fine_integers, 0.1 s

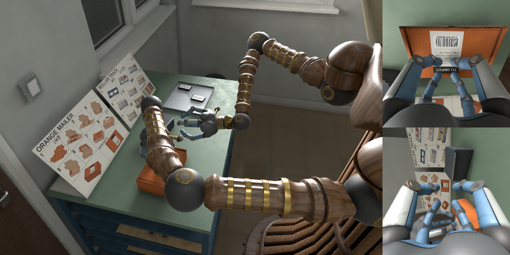R 694 -221 954, 95 -7 -29, -15 72 -68, 51, tips 0 -36 179, 35 0 179, 0 35 179, -35 0 179. L 758 -25 914, 0 0 -100, -65 76 0, 41, tips 0 28 179, 27 0 178, -2 -33 180, -33 -2 181. Base. Camera 410 681 1783, 20 -72 -67, -97 -25 -2
69438,-22137,95366,-6648,17915,-5885,5052,0,-3550,17919,3486,-10,17901,-9,3462,17909,-3477,43,17892,75812,-2526,91402,-10928,29424,65,4130,0,2794,17857,2728,25,17824,-205,-3296,18044,-3318,-227,18055,0,0,0

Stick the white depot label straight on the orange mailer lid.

68909,-23791,96825,-6857,18480,-5695,7407,0,-4750,17919,4657,-10,17905,-9,4761,17909,-4647,43,17897,75210,-772,94170,-10985,29579,-330,5081,0,3394,17957,3428,26,17924,-105,-3896,18044,-3918,-127,18055,21,-2,-1
